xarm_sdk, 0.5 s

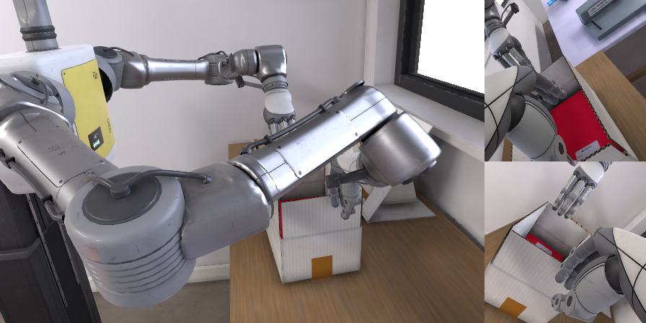R 629 -242 1011, 0 26 -97, -3 97 26, 15, tips 16 35 134, 24 66 135, 6 66 136, -11 67 131. L 547 15 1041, 1 -1 -100, -5 100 -1, 104, tips 9 10 133, 25 -112 135, 7 -113 135, -12 -113 132. Base. Camera 429 -822 1365, 3 92 -38, 99 -7 -9
right.set_servo_cartesian([629.0, -241.5, 1011.1, 164.9, 0.2, -178.2])
right.set_gripper_position(124)
right.move_thumb(16.0, 34.9, 134.1)
right.move_index(24.5, 66.5, 135.1)
right.move_middle(6.5, 65.9, 135.5)
right.move_ring(-11.1, 66.6, 131.4)
left.set_servo_cartesian([546.9, 14.9, 1040.6, -179.6, 0.4, -177.1])
left.set_gripper_position(850)
left.move_thumb(8.7, 10.2, 133.0)
left.move_index(25.1, -112.2, 134.7)
left.move_middle(6.6, -112.5, 135.1)
left.move_ring(-11.6, -113.2, 131.5)
base.move(0.0, 0.0, 0.0)

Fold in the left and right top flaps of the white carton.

right.set_servo_cartesian([629.9, -229.9, 997.6, 164.9, 0.2, -177.7])
right.move_thumb(16.1, 35.3, 134.3)
right.move_index(24.7, 66.6, 135.2)
right.move_middle(6.5, 65.6, 135.1)
right.move_ring(-11.1, 67.3, 131.4)
left.set_servo_cartesian([546.6, 15.4, 1025.8, -179.9, 0.0, -178.0])
left.move_thumb(8.2, 10.3, 133.1)
left.move_index(25.1, -112.4, 134.6)
left.move_middle(6.8, -112.5, 134.9)
left.move_ring(-11.6, -112.7, 131.5)
base.move(0.0, 0.1, 0.0)
